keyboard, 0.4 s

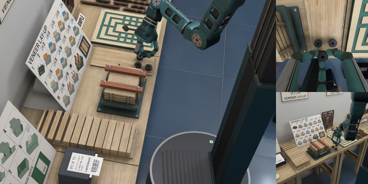R 125 1406 1455, -1 100 -6, 68 5 74, 25, tips 0 -19 152, 19 11 152, -18 11 152. Base. Camera 1487, 5 75 66, 100 -7 0

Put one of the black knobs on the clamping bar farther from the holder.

> a68 r45 s70 k4 q13 j2 x15 thumb 0 4 -2 index -4 -3 -3 middle 4 -2 -2
